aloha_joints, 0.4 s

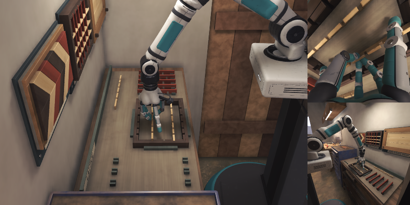R joints -11 50 99 1 33 6, 580 101 54, -4 0 -100, 100 8 -4, 4, tips 0 -9 145, 100 -32 140, 6 8 145, -6 9 145, -100 -33 140. Torso joints 746. Base. Camera 463 1218 881, 8 -83 -56, -100 -9 -1
[-0.188, 0.866, 1.731, 0.009, 0.579, 0.098, 0.02, 0.000, -0.009, 0.145, 0.100, -0.032, 0.140, 0.006, 0.008, 0.145, -0.006, 0.009, 0.145, -0.100, -0.033, 0.140, 0.746, 0.000, 0.000, 0.000]

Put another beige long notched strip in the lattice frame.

[-0.187, 0.887, 1.724, 0.009, 0.564, 0.097, 0.04, 0.000, -0.010, 0.145, 0.100, -0.033, 0.140, 0.006, 0.009, 0.145, -0.006, 0.010, 0.145, -0.100, -0.033, 0.140, 0.746, 0.000, 0.000, 0.000]
